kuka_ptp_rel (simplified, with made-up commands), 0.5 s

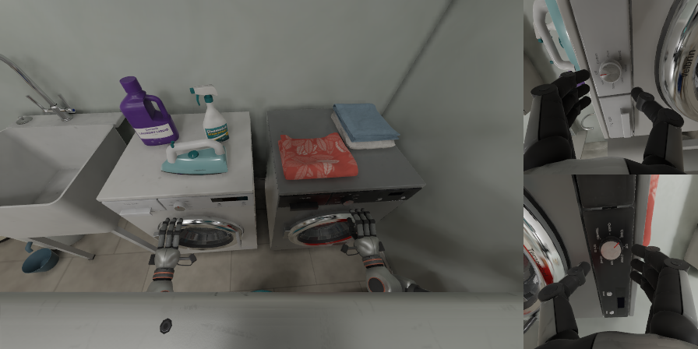R joints -13 59 -51 94 -100 -61 150, 419 -367 776, 100 7 0, 0 1 100, 60, tips 0 -40 145, 23 38 147, 0 38 147, -23 38 147. L joints -27 47 -38 99 -102 -60 126, 379 333 776, 100 7 0, -1 23 -97, 62, tips 0 40 145, 23 -39 146, 0 -40 147, -23 -38 146. Torso joints 706. Base. Head 0 52. Camera 125 0 1429, 61 0 -79, 0 -100 0

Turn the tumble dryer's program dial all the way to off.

R: PTP_REL {A1 3.65, A2 -1.72, A3 0.61, A4 -1.74, A5 0.76, A6 3.75, A7 -0.26}
R: GRIP(57.3)
R: SET_thumb({thumb_x 0.0, thumb_y 1.4, thumb_z 0.0})
R: SET_index({index_x 0.0, index_y -0.6, index_z 0.0})
R: SET_middle({middle_x 0.0, middle_y -0.6, middle_z 0.0})
R: SET_ring({ring_x 0.0, ring_y -0.6, ring_z 0.0})
L: GRIP(61.8)
